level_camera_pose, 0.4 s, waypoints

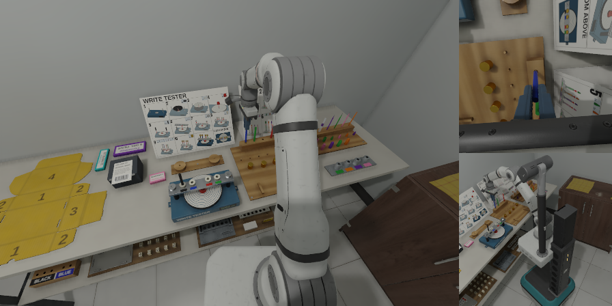R 81 534 663, 1 100 -1, -27 1 96, 8. Base. Camera 1544, 0 74 68, 100 0 0
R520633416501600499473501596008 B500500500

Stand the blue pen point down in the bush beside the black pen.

R511619404501600499473501596006
